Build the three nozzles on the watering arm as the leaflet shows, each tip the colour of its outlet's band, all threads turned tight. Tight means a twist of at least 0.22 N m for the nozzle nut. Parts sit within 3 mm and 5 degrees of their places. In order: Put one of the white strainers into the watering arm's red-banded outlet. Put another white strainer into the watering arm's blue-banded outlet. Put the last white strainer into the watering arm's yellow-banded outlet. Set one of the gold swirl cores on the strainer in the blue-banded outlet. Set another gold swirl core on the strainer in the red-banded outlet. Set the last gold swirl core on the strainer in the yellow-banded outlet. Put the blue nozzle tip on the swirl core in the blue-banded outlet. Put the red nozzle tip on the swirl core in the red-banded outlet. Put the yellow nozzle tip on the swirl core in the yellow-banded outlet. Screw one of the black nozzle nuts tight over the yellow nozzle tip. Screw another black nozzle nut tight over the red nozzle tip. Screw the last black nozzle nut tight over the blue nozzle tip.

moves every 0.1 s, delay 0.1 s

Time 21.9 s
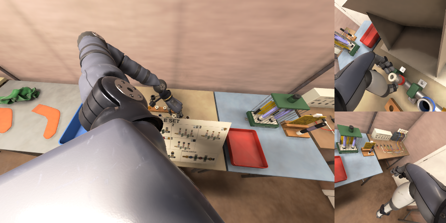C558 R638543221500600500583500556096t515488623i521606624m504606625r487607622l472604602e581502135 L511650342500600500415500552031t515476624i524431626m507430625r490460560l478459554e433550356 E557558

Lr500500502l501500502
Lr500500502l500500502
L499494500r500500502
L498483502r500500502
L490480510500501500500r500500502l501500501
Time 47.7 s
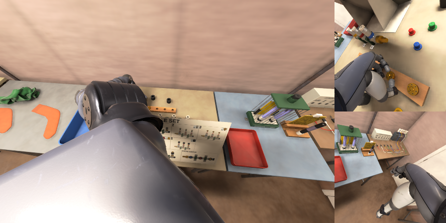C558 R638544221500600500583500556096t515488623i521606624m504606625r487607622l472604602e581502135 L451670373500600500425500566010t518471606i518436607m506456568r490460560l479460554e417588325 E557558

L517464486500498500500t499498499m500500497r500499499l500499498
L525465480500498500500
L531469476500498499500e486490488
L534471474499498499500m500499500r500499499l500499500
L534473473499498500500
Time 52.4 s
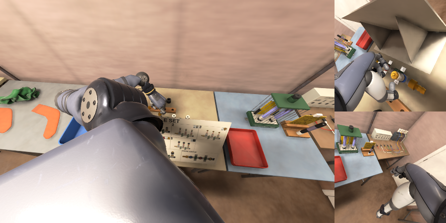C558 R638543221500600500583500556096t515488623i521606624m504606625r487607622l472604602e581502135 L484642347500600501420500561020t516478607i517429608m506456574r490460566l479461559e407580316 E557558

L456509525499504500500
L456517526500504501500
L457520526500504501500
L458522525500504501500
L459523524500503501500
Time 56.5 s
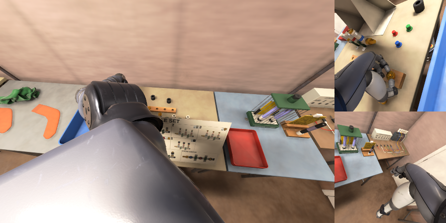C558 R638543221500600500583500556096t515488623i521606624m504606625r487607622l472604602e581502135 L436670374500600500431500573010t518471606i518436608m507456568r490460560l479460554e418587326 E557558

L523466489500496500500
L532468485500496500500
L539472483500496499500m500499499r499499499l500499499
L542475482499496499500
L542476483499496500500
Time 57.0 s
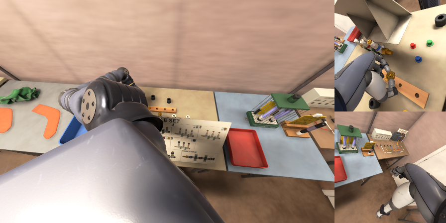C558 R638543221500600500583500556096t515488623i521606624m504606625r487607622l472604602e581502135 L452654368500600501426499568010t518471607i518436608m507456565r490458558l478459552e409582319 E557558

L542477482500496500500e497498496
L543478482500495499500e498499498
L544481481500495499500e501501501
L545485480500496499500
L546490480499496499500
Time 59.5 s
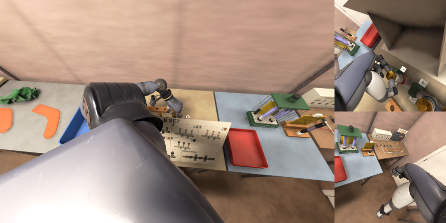C558 R638543221500600500583500556096t515488623i521606624m504606625r487607622l472604602e581502135 L511650343500600500415500552010t518471607i518436608m507455565r490458558l478459552e421591327 E557558

L500504500
hold
hold
hold
Lt500499499i500502499
Lt500500499i500501500
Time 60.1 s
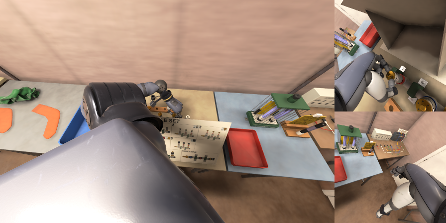C558 R638543221500600500583500556096t515488623i521606624m504606625r487607622l472604602e581502135 L511652343500600500415500552010t518471606i518436608m507455565r490458558l478459552e422592326 E557558

Lt500502500i500499500
Lt500503501i500497500
Lt500504501i500496500
Lt499506500i499494500m500501502r500500502l500501502
Lt499504500m500501505r500501504l501502503
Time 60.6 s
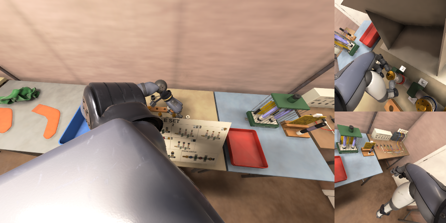C558 R638543221500600500583500556096t515488623i521606624m504606625r487607622l472604602e581502135 L511652343500600500415500552016t518475607i518432608m507455565r490458558l478459552e422592326 E557558

Lm500501507l501502505
Lm500500506r500500504
Lm500500504l500500503
Lr500500502l500500502
Lm500500501r500500502l500500502
L500493500t500500499
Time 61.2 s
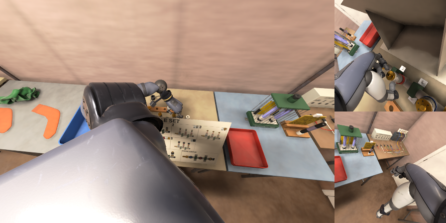C558 R638543221500600500583500556096t515488623i521606624m504606625r487607622l472604602e581502135 L511652343500600500415500552020t517478607i517429608m506457573r490459564l479461558e422592326 E557558

L499483500500499500500r500501501
L492476505500498500500r500501501
L480474512500498500500
L469480519500497500500
L461490524500496501500
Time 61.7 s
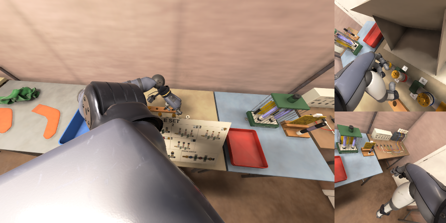C558 R638544221500600500583500556096t515488623i521606624m504606625r487607622l472604602e581502135 L506641346501600501413500550020t517478606i517429608m506457574r490460566l478461559e415586325 E557558

L457499527500496501500
L457503528500497500500
L458509527500497500500
L460517526500496501500
L463525524500496501500
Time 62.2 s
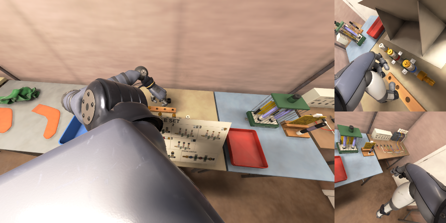C558 R638543221500600500583500556096t515488623i521606624m504606625r487607622l472604602e581502135 L483643360501600500410501544020t517478606i517429608m506457574r490460566l478461559e410584317 E557558

L467531522500497501500
L471535519500497501500
L474536516500497500500
L481532512500497500500
L489526507
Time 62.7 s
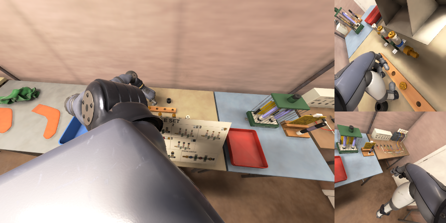C558 R638543221500600500583500556096t515488623i521606624m504606625r487607622l472604602e581502135 L468658370501600500408501539020t517478606i517429608m506457574r490460566l478461559e412588317 E557558

L495517503501499501500
L498507501
hold
hold
L502506500
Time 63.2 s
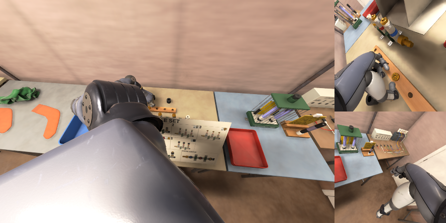C558 R638543221500600500583500556096t515488623i521606624m504606625r487607622l472604602e581502135 L464666372500600500407500537020t517478606i517429608m506457574r490460566l478461559e414591317 E557558

L503513499
L503516499
L502516499
L501512500
L500508500
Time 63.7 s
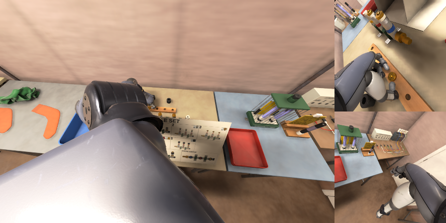C558 R638543221500600500583500556096t515488623i521606624m504606625r487607622l472604602e581502135 L466673372500600500407500537020t517478606i517429608m506457574r490460566l478461559e418594318 E557558

L500504500
hold
L500501500
hold
Lt500496501i500503501
Lt500495500i500504500
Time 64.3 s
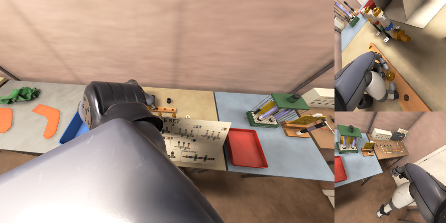C558 R638543221500600500583500556096t515488623i521606624m504606625r487607622l472604602e581502135 L466674372500600500407500537019t517477606i517429607m506457574r490460566l478461559e418595318 E557558

Li500504501
Li501505501
Lt501498500
Li501505500
Lt501497500i499500500
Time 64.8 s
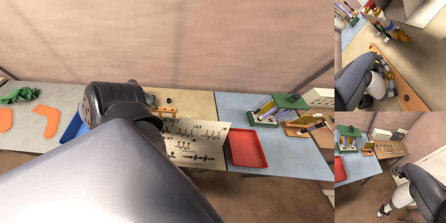C558 R638543221500600500583500556096t515488623i521606624m504606625r487607622l472604602e581502135 L466674372500600500407500537011t517472606i518436608m506457574r490460566l478461559e418595318 E557558

Lt500500499i500501499
Lt499498499i500503499m500500497r500500497l501499498
hold
L500500500t500497499i501504499m500500497r500500497l501500497
L500497500i501504499m500500497r500500497l500500498
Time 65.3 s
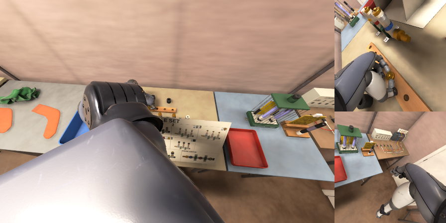C558 R638543221500600500583500556096t515488623i521606624m504606625r487607622l472604602e581502135 L466674372500600500407500537010t517471606i518436607m507457571r490460563l479460557e418595318 E557558

L500492500i501505499m500500497l500500498
L500483500m500500497r500500497l500500498
L502473499t500498499m500500497l500499498e488486500
L511464495500501500500e486483500
L521458491500502500500m500499498r500499498l500499498
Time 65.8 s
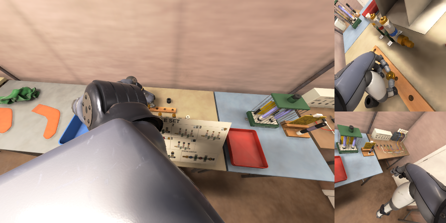C558 R638543221500600500583500556096t515488623i521606624m504606625r487607622l472604602e581502135 L468663371500600500407500537009t517471606i518437608m507456566r490460560l478459554e414589317 E557558

L528457486500503500500
L534459484500503500500
L539465482499503499500r500498499
L541470481499503499500
L545479479500504500500
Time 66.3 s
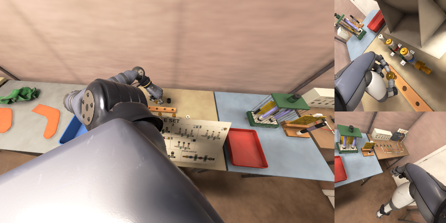C558 R638543221500600500583500556096t515488623i521606624m504606625r487607622l472604602e581502135 L484644363500600500409500542010t517471606i518437608m507455565r490458558l478459552e411585319 E557558

L549488477500503500500
L550495477500503499500e517501523
L550498477499503499500
L551500477499503499500
L551500477500503499500
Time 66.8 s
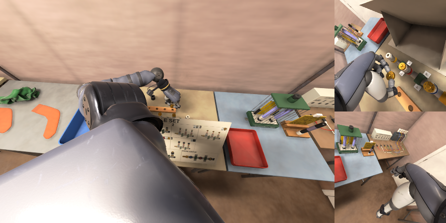C558 R638543221500600500583500556096t515488623i521606624m504606625r487607622l472604602e581502135 L510640351500600500412500547010t517471606i518437608m507455565r490458557l478459552e419585330 E557558

L549500477500503499500
L545502479500503499500
L533507485
L520511491500501500500
L508509496
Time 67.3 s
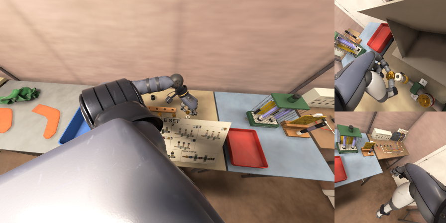C558 R638543221500600500583500556096t515488623i521606624m504606625r487607622l472604602e581502135 L532642341500600500414500551010t517471606i518437608m507455565r490458557l478459552e435593339 E557558

L502503499
L500500500500500499500
hold
L500501500
L499505500
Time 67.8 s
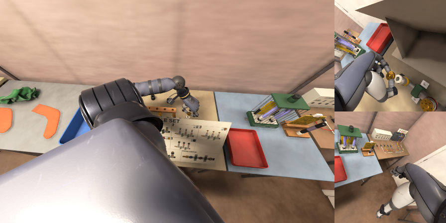C558 R638543221500600500583500556096t515488623i521606624m504606625r487607622l472604602e581502135 L534643340500600500415500552010t517471606i518437608m507455565r490458557l478459552e438595338 E557558

L499509500
L499510500
L500510500
L500509500
L500507500
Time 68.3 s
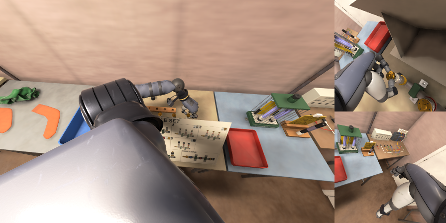C558 R638543221500600500583500556096t515488623i521606624m504606625r487607622l472604602e581502135 L534648340500600500414500552010t517471606i518437608m507455565r490458557l478459552e438596337 E557558

L500506500
L500506500
L500505500
L500504500
hold
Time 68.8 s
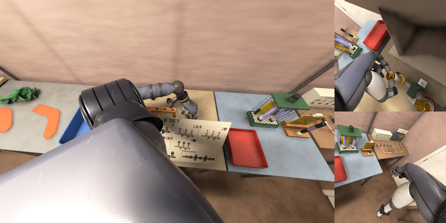C558 R638543221500600500583500556096t515488623i521606624m504606625r487607622l472604602e581502135 L534651340500600500414500552010t517471606i518437608m507455565r490458557l478459552e439598336 E557558

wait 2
Lt500499499i500502499
Lt500500499i500501500
Lt500502500i500499500
Lt500503501i500497500
Lt500504501i500496500
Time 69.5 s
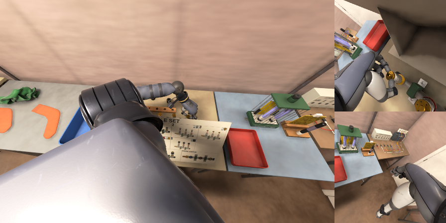C558 R638543221500600500583500556096t515488623i521606624m504606625r487607622l472604602e581502135 L534651340500600500415500552012t517472606i518435608m507455565r490458557l478459552e439598336 E557558

Lt499506500i499493500m500501502r500500502l500500502
Lt499504499i499495499m500501505r500500503l500500503
Lm500500506r500500504l500500503
Lm500500506r500502506l501502505
Lr500502504l501502503
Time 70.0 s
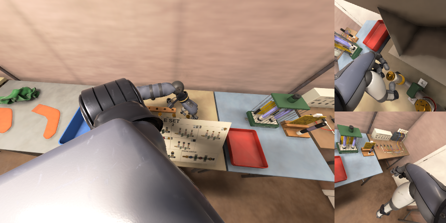C558 R638543221500600500583500556096t515488623i521606624m504606625r487607622l472604602e581502135 L534651340500600500415500552021t517478606i517428607m507456570r490458561l478459555e439598336 E557558

Lm500500503r500502503l501501503
Lr500500502
L500494500
L500483500e499496503
L500474501e498494505
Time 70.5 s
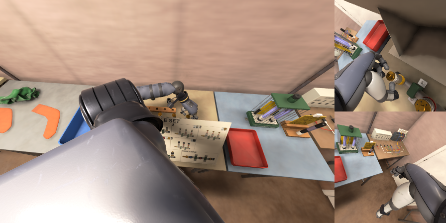C558 R638543221500600500583500556096t515488623i521606624m504606625r487607622l472604602e581502135 L534651340500600500415500552021t517478606i517428607m507456574r490460566l479461559e438597336 E557558

L500471500
L500477500
hold
hold
hold
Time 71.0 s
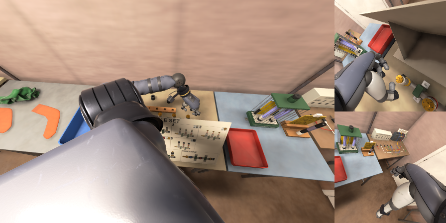C558 R638543221500600500583500556096t515488623i521606624m504606625r487607622l472604602e581502135 L534639341500600501415500552021t517478606i517428607m507456574r490459566l479461559e438594339 E557558

hold
hold
Lt501502504i500497506m499500504
Lt501510514i501486515m499495523
Lt500523517i503474516m498472544
Lt499529511i506473509m497446543
